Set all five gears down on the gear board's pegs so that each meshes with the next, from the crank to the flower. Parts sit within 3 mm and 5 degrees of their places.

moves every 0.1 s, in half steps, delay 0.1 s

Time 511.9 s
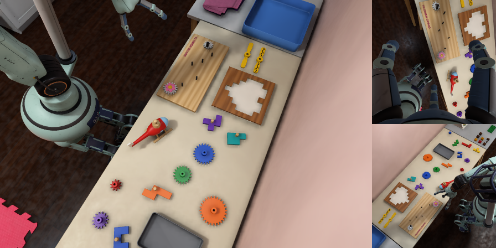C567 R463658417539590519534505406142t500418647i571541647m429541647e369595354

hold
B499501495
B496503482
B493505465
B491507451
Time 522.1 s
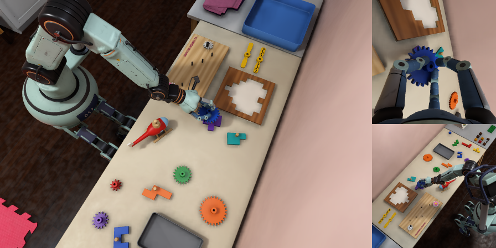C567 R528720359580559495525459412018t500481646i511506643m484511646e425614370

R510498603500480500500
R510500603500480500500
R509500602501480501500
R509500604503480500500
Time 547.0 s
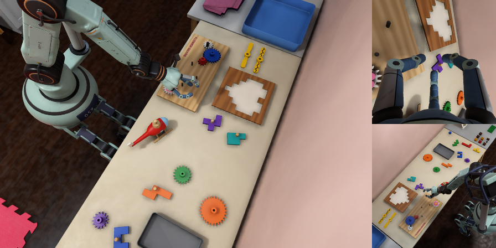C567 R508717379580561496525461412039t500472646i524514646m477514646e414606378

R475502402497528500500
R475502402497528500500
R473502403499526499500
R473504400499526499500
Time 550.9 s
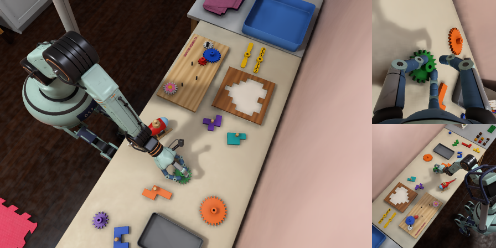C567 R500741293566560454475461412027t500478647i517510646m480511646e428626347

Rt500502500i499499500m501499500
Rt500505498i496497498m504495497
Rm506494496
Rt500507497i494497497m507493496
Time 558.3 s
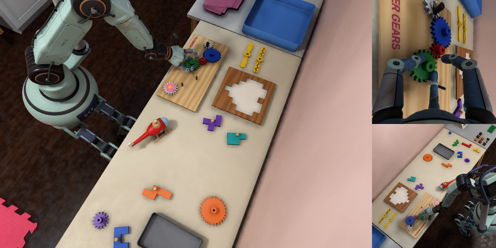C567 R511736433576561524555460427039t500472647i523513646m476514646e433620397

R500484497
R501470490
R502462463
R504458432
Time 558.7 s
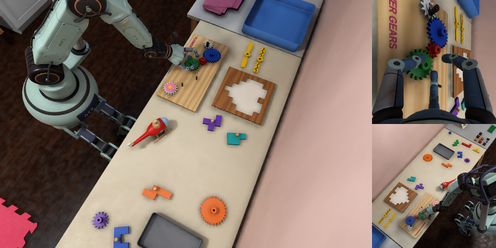C567 R511732431576561524555460427039t500472647i523513647m476514646e430618395

R504468408500504500500
R505482395500510500500
R505492392500512500500
R505492392500514500500
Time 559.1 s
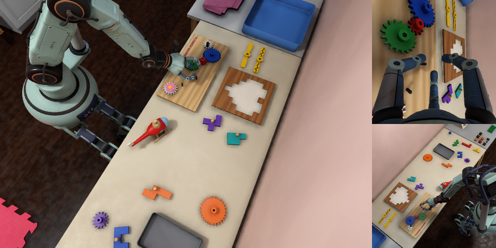C567 R512726410577561520552460424039t500472647i523513647m476514646e424612385

R505492392499516499500
R505494392499518499500
R505496392501518499500
R505496392501518499500
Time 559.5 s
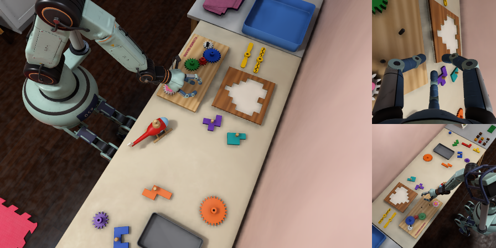C567 R513724386579560511542459419039t500472647i523513647m476514646e422611377

R505496392499520499500
R505496392499522499500
R505498392499522499500
R507500391499522499500
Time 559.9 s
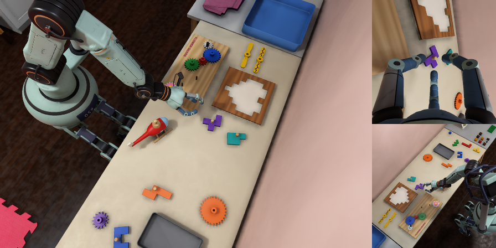C567 R514724361581559500529459413039t500472647i523513647m476514646e421611370

R507500391500522500500
R505500392500522500500
R504500394499522499500
R504500391499522499500
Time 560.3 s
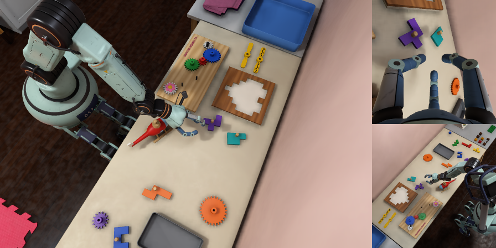C567 R515724337580559487515459410039t500472647i523513647m476514646e421613363

R504502391499520499500
R504504391499520499500
R504502394499518499500
R503502392499518499500
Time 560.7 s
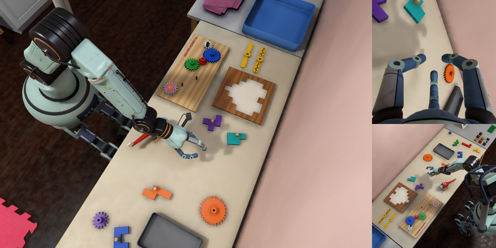C567 R515724312578558475501459409039t500473647i523513647m476514646e423617356

R502504390499518499500
R504506391500516497500
R504508394499514499500
R504508397500512500500
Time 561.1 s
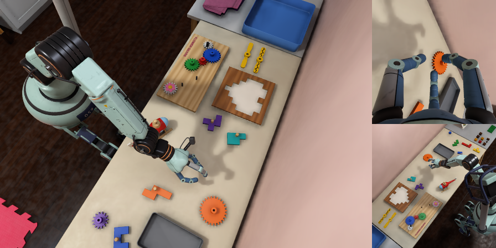C567 R516725288575557466490459409039t500473647i523513647m476514646e425623347

R506510406500508500500
R506512421
R507514443499502499500
R507514466
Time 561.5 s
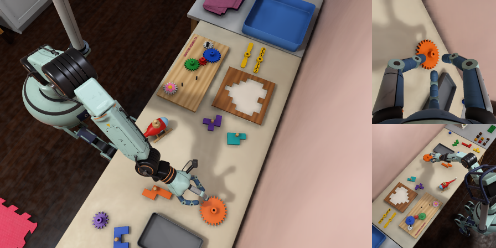C567 R517728268573557462485459410039t500473647i523513647m476514646e426631338

R507508484
hold
hold
hold
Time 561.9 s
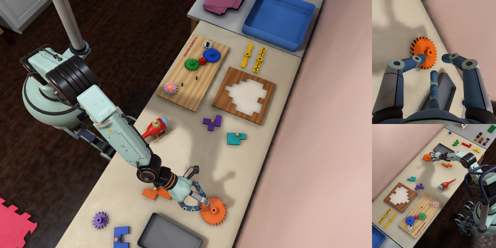C567 R518729265573557461485459410039t500473647i523513647m476514646e427635335

R508508497
R520516491
R529526486
R535530483500502500500
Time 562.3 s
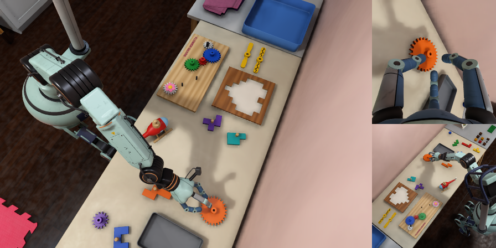C567 R520732264573557461485459410039t500473647i523513647m476514646e428637334

R535530481
R531528482
R525524485500500500500
R522518488
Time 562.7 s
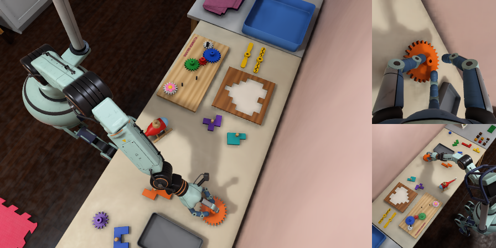C567 R528738260572557461484459410039t500473647i523513647m476514646e433647332

R517512491
R510510495
R504504498
hold
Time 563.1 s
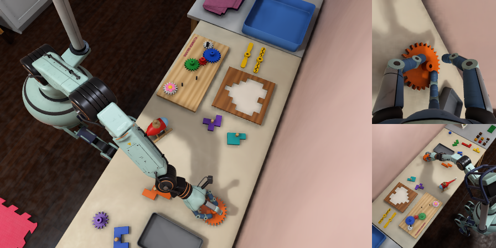C567 R531741258572557461484459410039t500473647i523513647m476514646e435652330

hold
hold
R501502499t500506500i496498500m509495500
hold
Rt500506500i496498500m505497500
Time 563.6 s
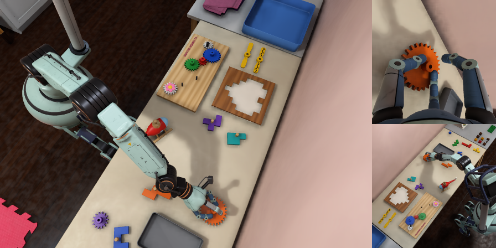C567 R531741258572557461484459410033t500475647i522513647m479512647e435653330

Rt500506500i496497500m504498500
Rt500501500i496497500m500499500
Rt500502499i499499500m502499499
Rt500505498i496498498m506496497
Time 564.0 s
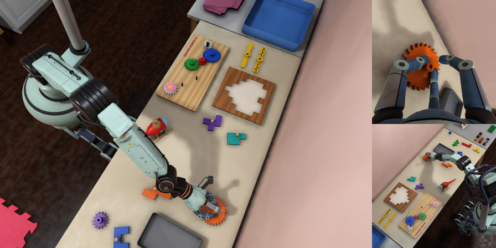C567 R531741258572557461484459410025t500479648i517510647m482511647e435653330

Rt500508497i494497497m509494496
Ri494497497
R500498500t500507497m508493496
R500486500
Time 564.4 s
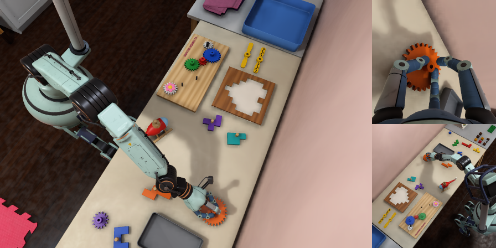C567 R531741258572557461484459410019t500480647i512507644m484511646e435653330

R499470504
R496450524m506492497
R496436545
R493438568500496500500
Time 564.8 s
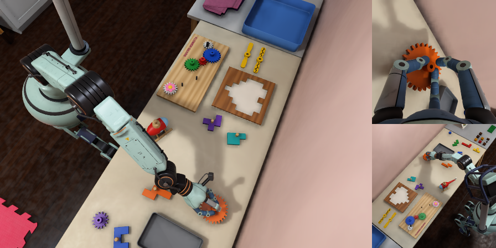C567 R531733262573557461484459410018t500481647i511506643m485511646e434647332

R491450585501490501500
R490464595501488501500
R489474599500488500500
R487482604500486500500
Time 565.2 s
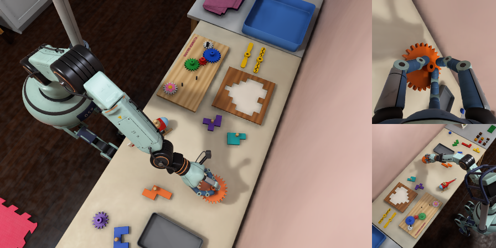C567 R529723281575557466490459409018t500481647i511506643m484511647e430633342

R489488602500484500500
R490492604501482501500
R490496604501482501500m506491496
R489496605500482500500
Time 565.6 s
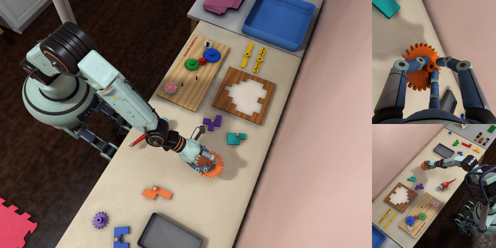C567 R527720303578557475501459409018t500481647i511506643m484511647e427623351

R487496604500480500500
R489498602501480501500
R490500604501480501500
R490500604500480500500
